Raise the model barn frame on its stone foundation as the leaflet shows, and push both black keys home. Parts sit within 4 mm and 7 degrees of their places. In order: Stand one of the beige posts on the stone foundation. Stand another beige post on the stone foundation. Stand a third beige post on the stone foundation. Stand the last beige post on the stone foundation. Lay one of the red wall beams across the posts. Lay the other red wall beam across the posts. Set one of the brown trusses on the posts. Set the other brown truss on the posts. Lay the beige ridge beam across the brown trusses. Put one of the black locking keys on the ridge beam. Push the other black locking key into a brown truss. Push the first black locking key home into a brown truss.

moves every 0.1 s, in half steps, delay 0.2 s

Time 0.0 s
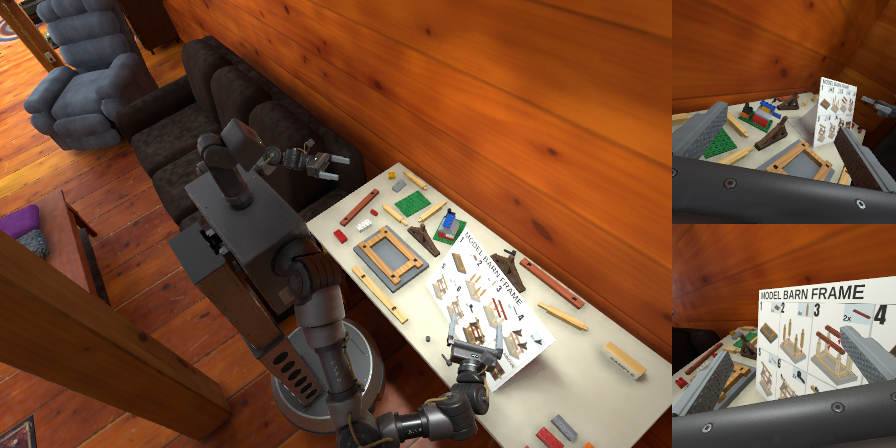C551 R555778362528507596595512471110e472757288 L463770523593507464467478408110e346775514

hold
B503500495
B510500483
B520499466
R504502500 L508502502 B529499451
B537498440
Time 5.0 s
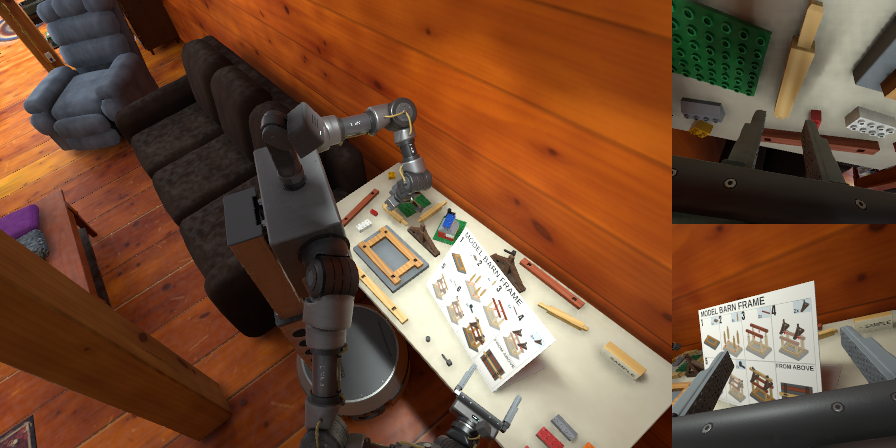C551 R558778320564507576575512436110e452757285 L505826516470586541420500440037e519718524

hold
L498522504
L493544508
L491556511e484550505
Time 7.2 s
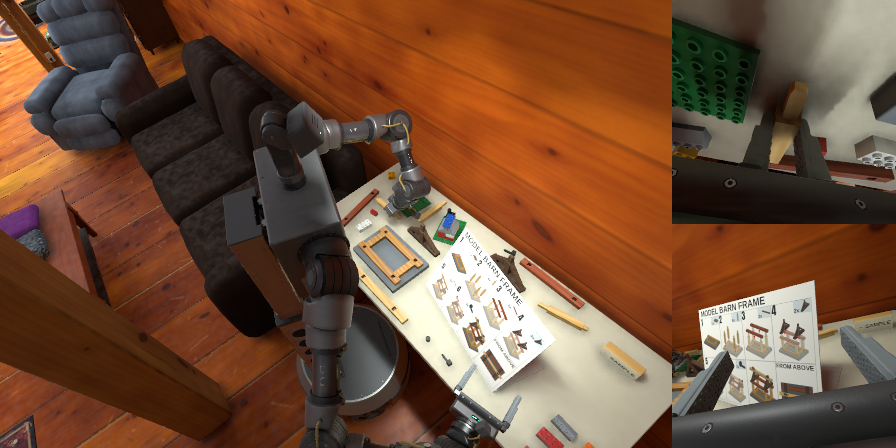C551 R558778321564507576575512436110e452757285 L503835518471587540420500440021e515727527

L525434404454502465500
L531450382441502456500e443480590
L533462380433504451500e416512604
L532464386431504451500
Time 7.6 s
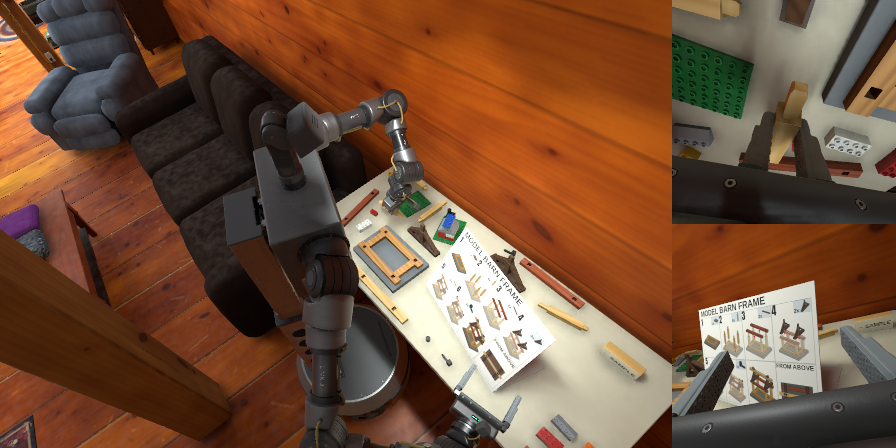C551 R558778320564507576575513436110e452757285 L507822500493599513419502441021e509717541

L532466388429504451500
L532466388429504451500
L533466382427504451500
L535468378429502451500e388608520
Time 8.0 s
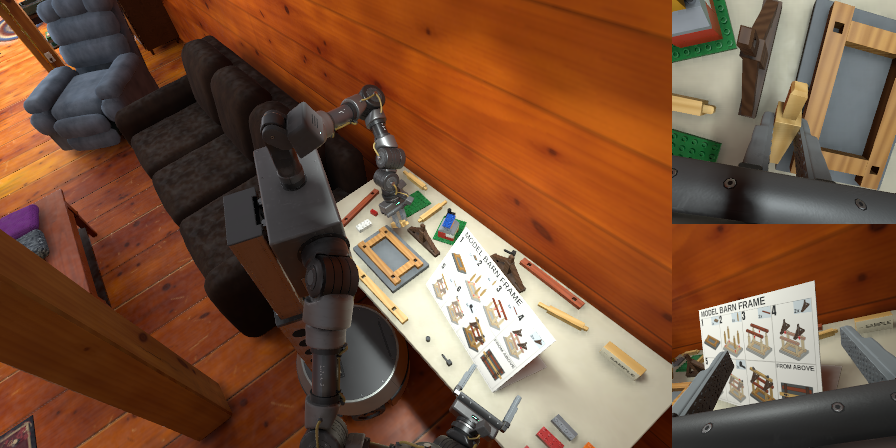C551 R558778321564507576575512436110e452757285 L514814477525590466418501443021e487727559

L535478380437500457500
L528492386446500466500
L514518421463502481500
L501540462480502493500
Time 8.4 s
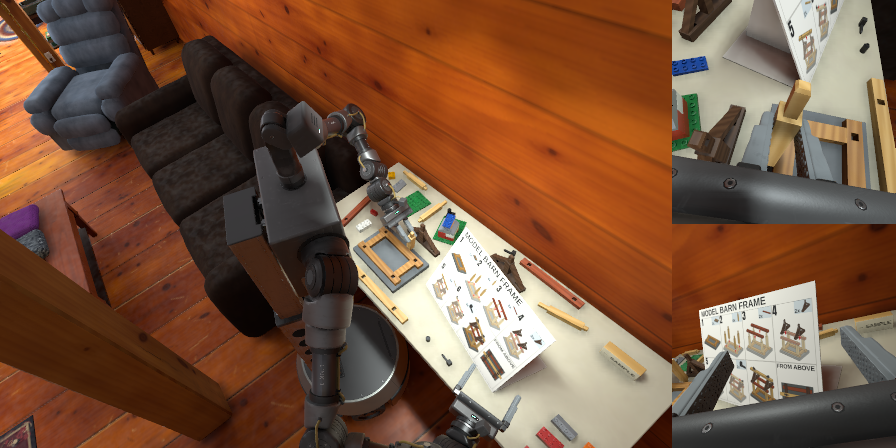C551 R558778321564507576575512436110e452757285 L521809454548558434418502443023e472748558

L491540487
L486534499498500506500
hold
hold
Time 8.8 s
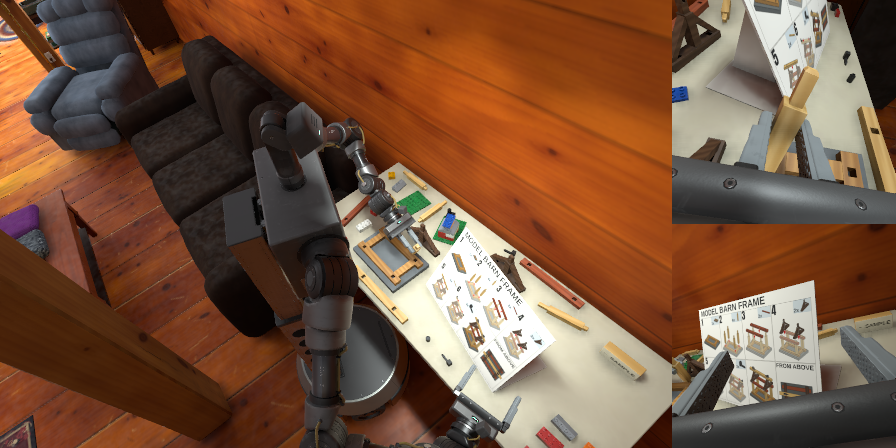C551 R558778320564507576575512436110e452757285 L523812448551548428418502443025e470754554

hold
L486514505494500506500
L484506505488502503500
L484506503490502505500
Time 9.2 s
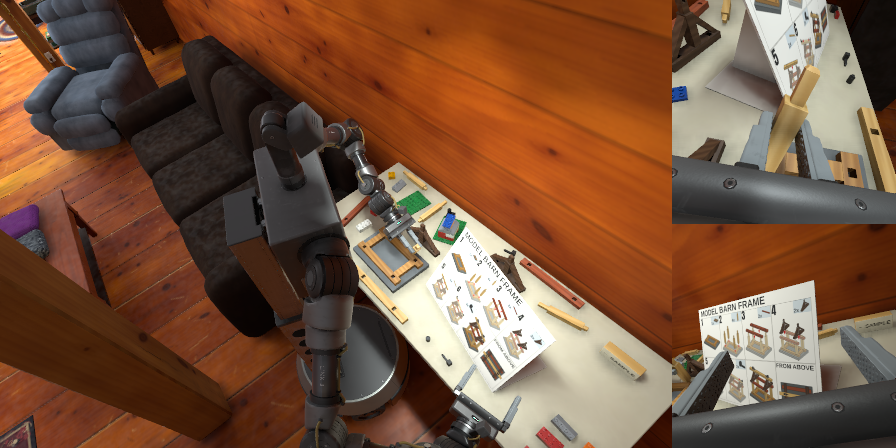C551 R558778320564507576575513436110e452757285 L523812448551546428418502443025e469755554

L486512499
L488518497
L486524495500500506500
L486534497
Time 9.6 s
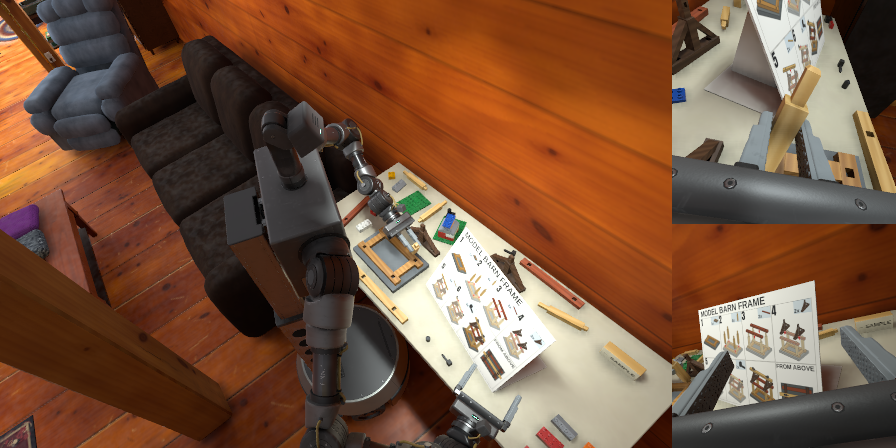C551 R558778321564507576575512436110e452757285 L522812449551543425418500443025e467755555

L486540499
L488542503
L486538503
L486532503
